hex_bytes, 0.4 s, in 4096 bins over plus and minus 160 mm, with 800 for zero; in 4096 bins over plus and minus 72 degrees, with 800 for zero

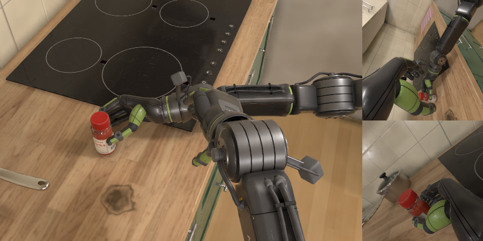R -161 684 578, -70 26 -66, -68 0 73, 35, tips 15 19 124, 21 70 126, 4 70 125, -12 69 121, -28 88 110. L 39 525 436, -39 88 26, -18 21 -96, 70, tips 16 -4 125, 21 -89 126, 4 -89 125, -12 -90 122, -28 -92 108. Camera 737, 1 74 67, 100 -1 0

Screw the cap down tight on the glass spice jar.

8008007FF800800800C8D8008008008008008008008008008008008008008008007F97F0808800800800457800800800800800800800800800800800800800800800
